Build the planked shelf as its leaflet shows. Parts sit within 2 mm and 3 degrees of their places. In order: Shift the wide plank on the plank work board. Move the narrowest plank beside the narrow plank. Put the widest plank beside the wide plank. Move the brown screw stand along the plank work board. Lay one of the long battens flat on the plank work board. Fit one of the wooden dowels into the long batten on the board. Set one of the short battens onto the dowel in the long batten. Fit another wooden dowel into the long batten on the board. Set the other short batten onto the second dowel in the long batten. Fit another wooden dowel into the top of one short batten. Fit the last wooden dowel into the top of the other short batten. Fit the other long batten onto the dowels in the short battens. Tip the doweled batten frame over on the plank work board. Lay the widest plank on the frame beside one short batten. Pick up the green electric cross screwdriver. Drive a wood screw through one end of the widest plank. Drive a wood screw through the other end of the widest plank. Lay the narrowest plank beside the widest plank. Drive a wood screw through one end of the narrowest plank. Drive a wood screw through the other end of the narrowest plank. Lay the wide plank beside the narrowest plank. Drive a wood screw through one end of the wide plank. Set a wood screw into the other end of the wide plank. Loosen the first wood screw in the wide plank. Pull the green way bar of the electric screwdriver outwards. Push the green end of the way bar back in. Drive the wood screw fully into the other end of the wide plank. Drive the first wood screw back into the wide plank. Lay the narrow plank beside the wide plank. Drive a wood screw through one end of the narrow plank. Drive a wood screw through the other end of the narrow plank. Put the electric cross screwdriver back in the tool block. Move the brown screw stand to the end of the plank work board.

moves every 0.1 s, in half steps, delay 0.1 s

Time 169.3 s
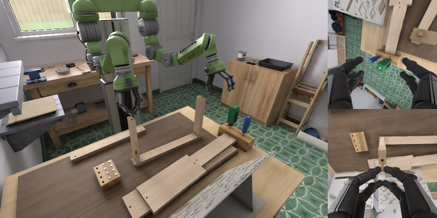C532 R468590393513596477586500550004t518491647i518511647m482506646r482494646e423563466 L576593450532588464435548559089t518552647i518448647m482448647r482552647e511571526

hold
Ri500494498
hold
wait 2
R497498502
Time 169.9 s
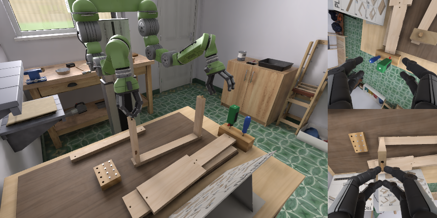C532 R468592393513596477586500550004t518491647i518511647m482507646r482493646e423564466 L576593449532588464435548559089t518552647i518448647m482448647r482552647e511571526

R495500503
hold
hold
hold
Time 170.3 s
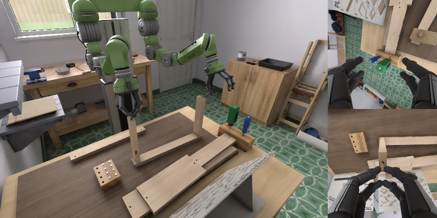C532 R468592393513596477586500551004t518491647i518511647m482507646r482493646e422565467 L576593449532588464435548559089t518552647i518448647m482448647r482552647e511571526

R498498501498500497500
R499500503499500494500
R498502504498500492500
R498504504499500494500
R498508504
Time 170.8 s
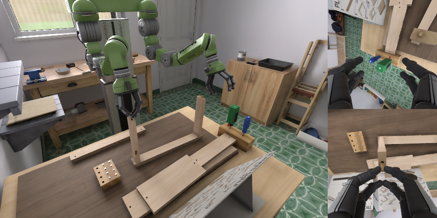C532 R468592393516596476586498550004t518491647i518511647m482507646r482493646e421566467 L576593449532588464435548559089t518552647i518448647m482448647r482552647e511571526

R498510501
hold
hold
R499500503
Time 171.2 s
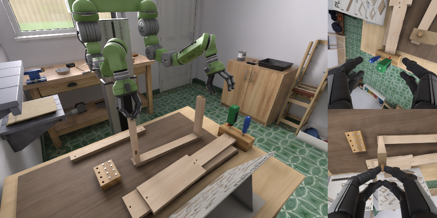C532 R468594393518595476586497550004t518491646i518511647m482507646r482493646e421567468 L576593449532588464435548559089t518552647i518448647m482448647r482552647e511571526

R499500503499500498500
hold
hold
Rt500503499i500495498m500498499r500502499
